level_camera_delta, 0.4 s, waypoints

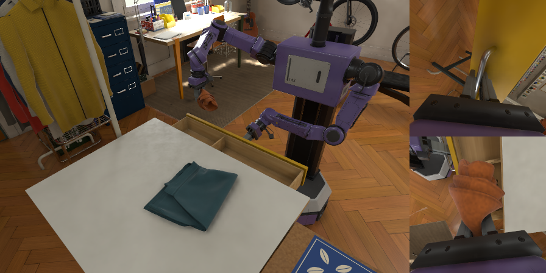R -54 610 1115, 0 100 0, -66 0 -75, 19. L 156 863 1057, -72 49 -50, -33 -87 -37, 14. Base. Camera 1567, -3 60 80, 100 5 0

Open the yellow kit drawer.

R501499500500500500494 L517501516501500500486 B500500500
